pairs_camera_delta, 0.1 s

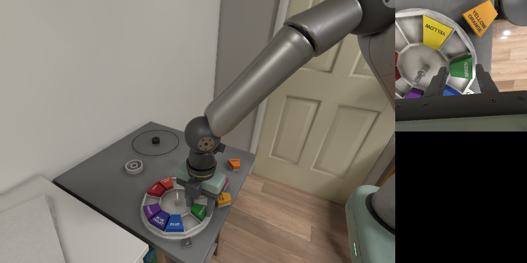R 5 199 526, -3 86 51, 87 27 -41, 50. Base. Camera 1302, 3 -86 -51

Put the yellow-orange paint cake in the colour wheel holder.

position x=+33 y=-25 z=+12 rotation rx=+0.4 ry=-13.3 rz=-7.9 | base forward=+0 left=+0 turn_left=+0.0
